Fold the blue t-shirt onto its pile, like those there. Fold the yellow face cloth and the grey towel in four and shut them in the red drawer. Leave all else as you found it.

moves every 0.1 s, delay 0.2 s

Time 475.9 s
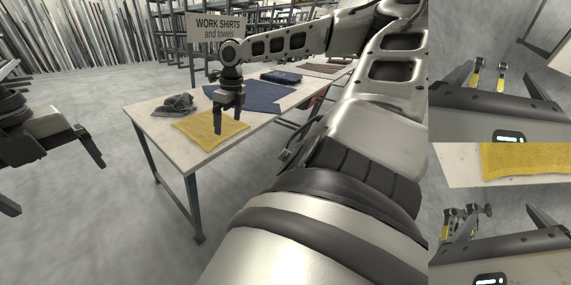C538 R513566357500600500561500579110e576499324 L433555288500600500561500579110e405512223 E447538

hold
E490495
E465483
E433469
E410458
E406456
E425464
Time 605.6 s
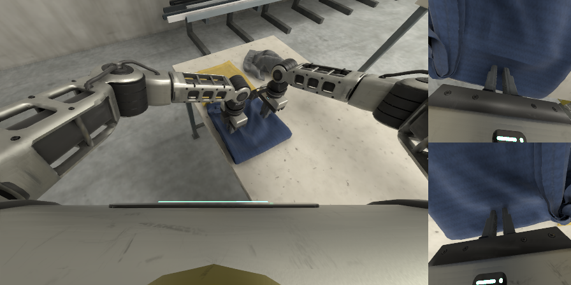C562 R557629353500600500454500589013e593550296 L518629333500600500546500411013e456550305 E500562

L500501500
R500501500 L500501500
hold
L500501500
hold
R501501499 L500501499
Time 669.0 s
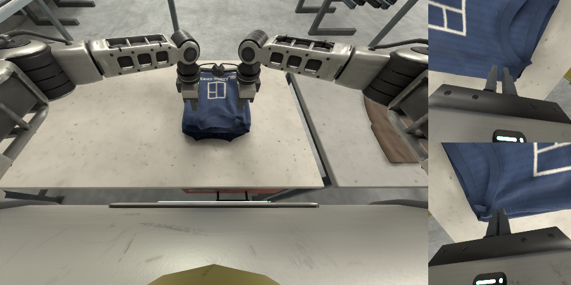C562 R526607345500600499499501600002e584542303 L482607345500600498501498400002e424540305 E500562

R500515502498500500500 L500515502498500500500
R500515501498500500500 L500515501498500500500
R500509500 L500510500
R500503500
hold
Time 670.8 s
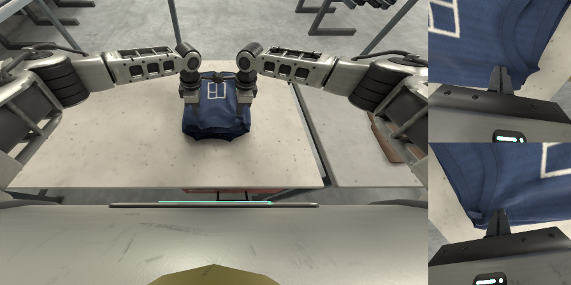C562 R526615345500600495499505600002e581546303 L482615345500600495501495400003e426544305 E500562

R500501500 L500501500
R500502500
R500501500500500500512 L500501500500500500512
R500501498 L500500498
R500500495500500500518 L500500495500500500506
R500500494 L500501494
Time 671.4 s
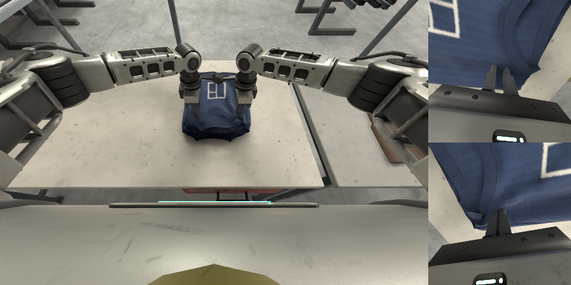C562 R526616345500600495499505600014e581546303 L482615345500600495500495400015e426544305 E500562

R500500495500500500506 L500501495500500500507
R500501496 L500501496
R500499496500500500507 L500500496500500500506
R500498496 L500500496
R500499496500500500507 L500499496500500500507
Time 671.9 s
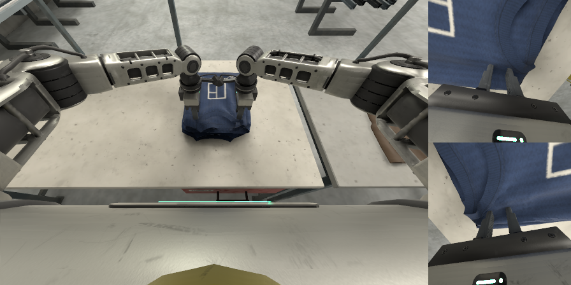C562 R526616343500600495499505600034e582546302 L482615342500600495500495400034e425545304 E500562

R500501496 L500498496
R500500496500500500506 L500499496499500500506
R500499496 L500501497
R500498497500500500506 L500502496500500500507
R500498497 L500501496
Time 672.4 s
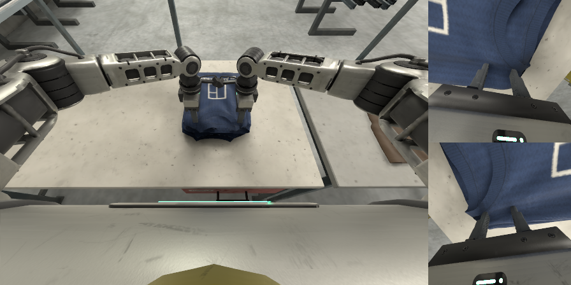C562 R526615340500600495499505600047e584546302 L482615340500600494500494400047e424545304 E500562

R500499496500500500507 L500500496500500500506
R500501496 L500501496
R500502496499500500507 L500501496500500500507
R500501496 L500501496
R500499496500500500506 L500500496500500500507
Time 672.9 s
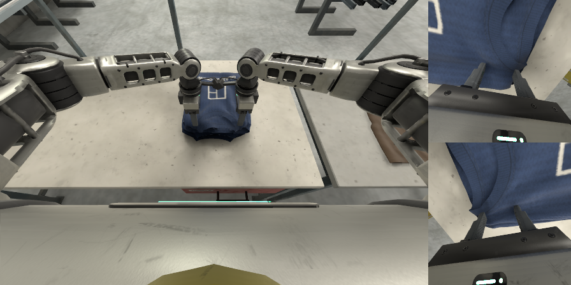C562 R526615339500600495499505600067e584547302 L482616338500600495500495400067e423545304 E500562

R501499496 L500500496
R501498497500500500507 L500500497500500500506
R500498497 L500501497
R499499496500500500506 L500499496500500500507
R500500496 L500498496
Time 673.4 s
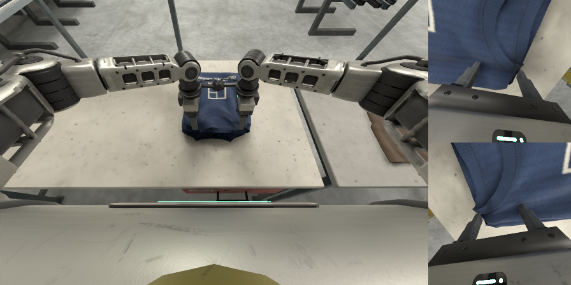C562 R526614337500600495499505600080e586546301 L482616336500600495500495400080e422545303 E500562

R500499496500500500507 L500499496500500500507
R500499496 L500501496
R500499496500500500507 L500502496500500500506
R500501496 L500501496
R500502496 L500500496
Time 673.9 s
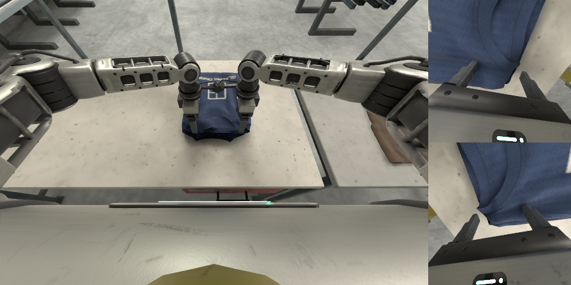C562 R526614334500600495499505600100e587546301 L482616334500600495500495400100e421545303 E500562

L500500497
R500502499 L500501498
hold
hold
hold
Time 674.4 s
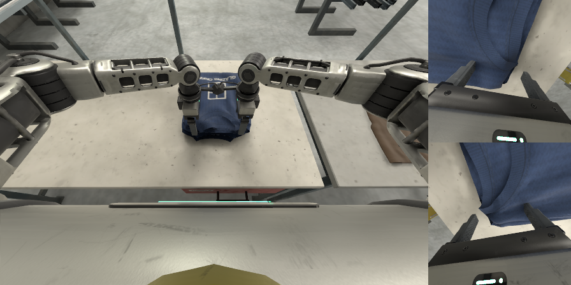C562 R526615333500600495499505600100e587547300 L482616333500600495500495400100e420546302 E500562

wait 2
R500493500 L500494500
R500485500 L500487500
R500482500 L500484501
R500485500 L500485501
R500488500 L500487500
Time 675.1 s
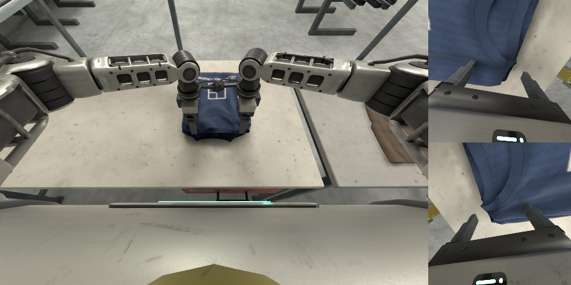C562 R526610333500600495499505600100e588545301 L482612333500600495500495400100e419544303 E500562

R500491500501500500491 L500489500500499501493
R501494501504500500500 L498490500500497501500
R503496501507500500487 L497491499500495500492
R505497501509500500500 L494492498501493500500
R507498500509500500491 L491492497501493500493
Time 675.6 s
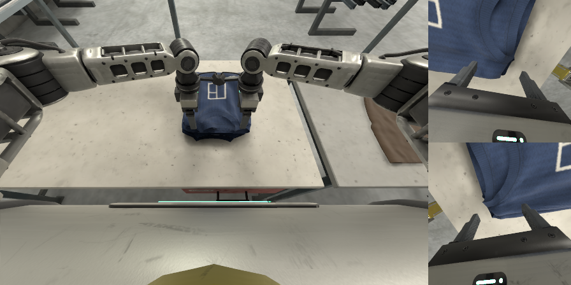C562 R527606334500600500499500600083e590543300 L482606333500600495505495400085e418541303 E500562

R510498499509500500500 L488492496501494500500
R511498498509500500491 L485493495501494500493
R513497497509500500500 L482494494501493500500
R515497497509500500492 L479494493501493501493
R517498496510501500500 L477494493501493501500
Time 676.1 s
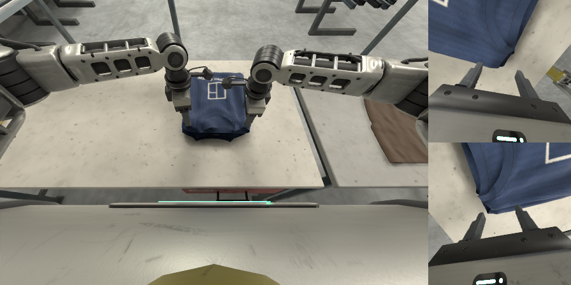C562 R532604333500598517499483598065e598542296 L475602331500600497517497401071e410540300 E500562

R518499496510500500491 L475494492501493500493
R520499496509500500500 L473496491501494500500e477494485
R521498495509500500492 L471497490500494500493e476493483
R523499494509500500500 L470498490500493500500
R522499494508500500500 L471499490501493500500
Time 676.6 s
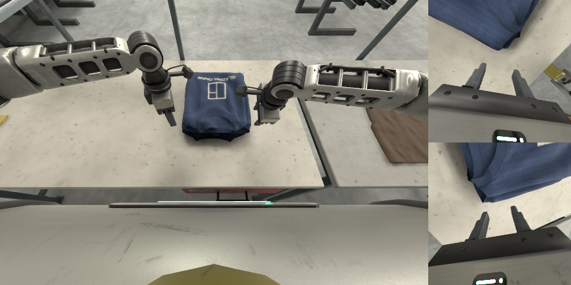C562 R542603331500594535500465594040e609541287 L461599326500600499529499404050e398537292 E500562

R514499496505500500500 L482499493
R505500499 L493500497
hold
hold
B499500500
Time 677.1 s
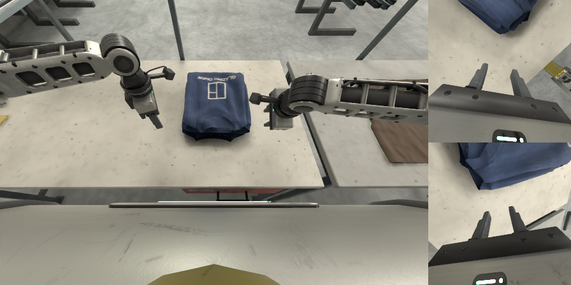C562 R548603329500591542500458591040e614541280 L453599323500600500535500406050e391536286 E500562

B494500500
B486500500
B475500500
B465500501
B456500501
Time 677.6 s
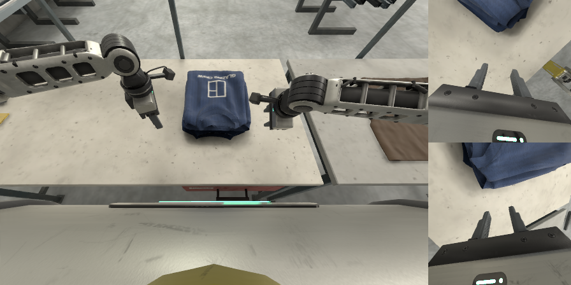C562 R548603329500591542500458591040e614540280 L453599323500600500535500406050e392536285 E500562

B448500501
B441500500
B437500501
B433500501
B431500501
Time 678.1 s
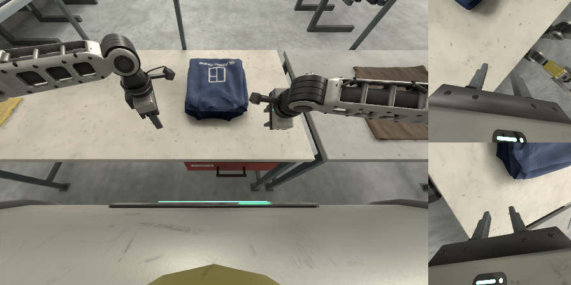C562 R548603329500591542500458591040e614541284 L453599323500600500535500406050e392536290 E500562

B431500501
B433500501
L500500501 B436500501
B440500500
B446500500
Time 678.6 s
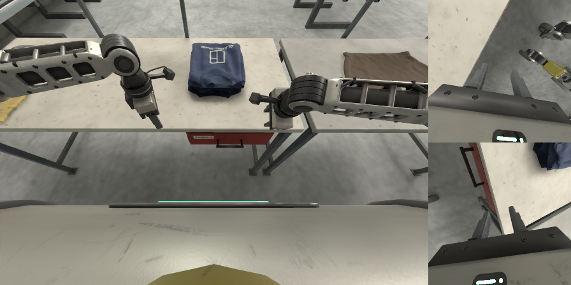C562 R548603329500591542500458591040e614541280 L453599323500600500535500406050e392536286 E500562

B453500501
B461500501
B471500500
B481500500
B491500500
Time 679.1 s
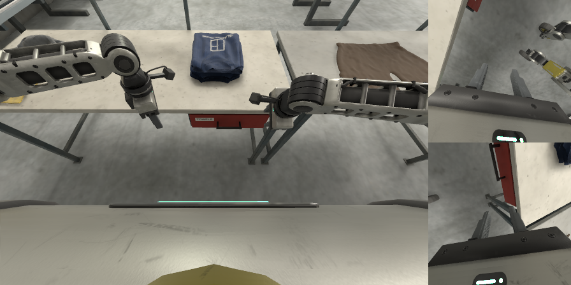C562 R548603329500591542500458591040e614541281 L453598323500600500535500406050e392536287 E500562

hold
hold
hold
hold
hold
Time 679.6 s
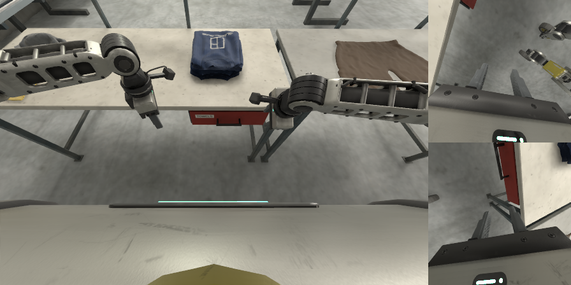C562 R548603329500591542500458591040e614541280 L453599323500600500535500406050e392536286 E500562

R493507501503500500500
R486515503507500500500
R482519503508500500500
R483519503508500500497
R483519504508500500500
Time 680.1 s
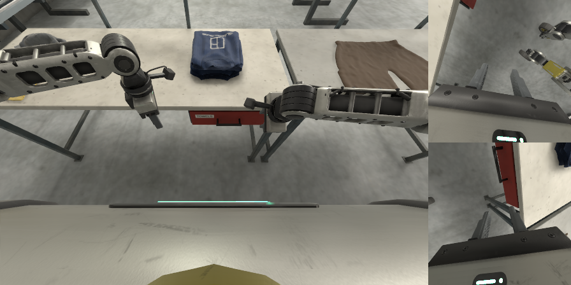C562 R543608330500587549500451587040e611545283 L453598323500600500535500406050e392536286 E500562

R484520505508500500500
R485520505508500500500
R486520505508500500500
R486521505508500500500
R486521506508500500500
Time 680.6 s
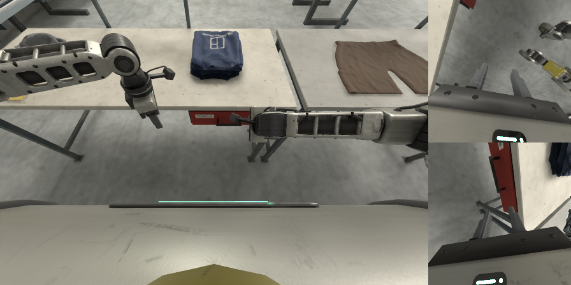C562 R535619333500579561500439579037e603555285 L453598323500600500535500406050e392536286 E500562

R486522507508500500500
R487522507508500500500e482516503
R488523509507500500500
R489523511505500500500
R489525515504500500500
